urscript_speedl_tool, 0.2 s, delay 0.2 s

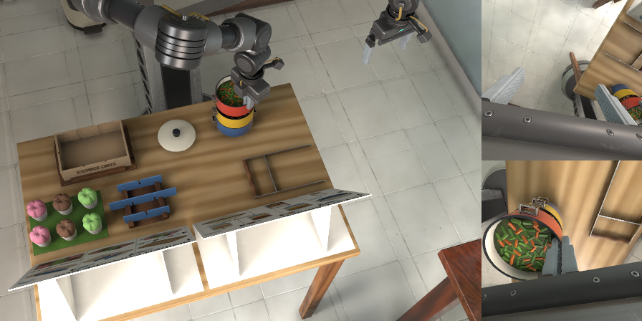R 65 1313 919, 0 100 0, 66 0 -75, 3. L 420 1145 977, 0 100 0, -89 0 -46, 110. Base. Camera 1475, 3 87 49, 100 -3 0

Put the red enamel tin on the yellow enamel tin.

speedl(in_tool([0.003, -0.002, 0.015, 0.00, 0.00, 0.00]), a=5) # right
rq_move(255) # right
speedl(in_tool([0.000, 0.000, 0.000, 0.00, 0.00, 0.00]), a=5) # left
rq_move(0) # left
set_base([0.000, 0.000, 0.00])
